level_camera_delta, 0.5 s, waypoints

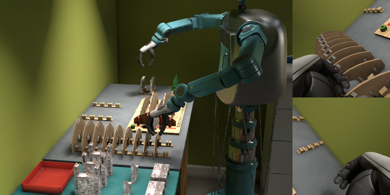R -2 623 2509, 0 100 0, -100 0 -3, 26, tips 15 27 124, 24 67 126, 7 67 126. L 45 741 1777, -7 100 1, 98 7 -17, 14, tips 15 -32 124, 24 -61 126, 6 -62 125. Base. Camera 817, 0 31 95, 100 0 0

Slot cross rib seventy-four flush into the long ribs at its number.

R500500500500500500501t500500500i500500500m500500500 L500519499500500500487t500493500i500508500m500507500
